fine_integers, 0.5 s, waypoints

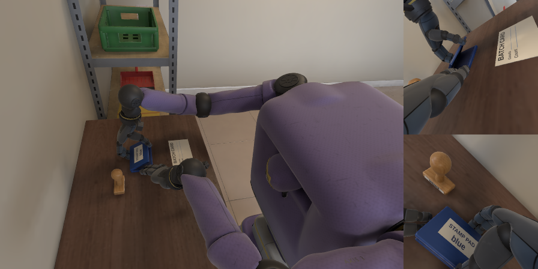R 597 -271 35, -49 -1 -87, 87 -2 -49, 68, tips 17 -1 106, 26 82 106, 7 82 106. L 522 -127 -5, 2 -2 -100, -67 74 -3, 27, tips 51 -88 63, 26 -131 83, 7 -131 83. Camera 563 302 607, -23 -71 -66, -97 23 9
59708,-27106,3497,-19483,-19201,5214,6782,1706,-95,10574,2632,8247,10643,718,8249,10643,52173,-12658,-496,-11221,29248,-419,2687,5085,-8840,6308,2632,-13087,8309,718,-13086,8310

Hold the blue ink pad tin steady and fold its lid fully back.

58839,-27026,3830,-21371,-21010,2338,7230,1710,-298,10571,2632,8447,10640,718,8449,10640,52064,-12593,-841,-11209,29289,-150,2520,5083,-8842,6304,2632,-12940,8432,718,-12955,8483
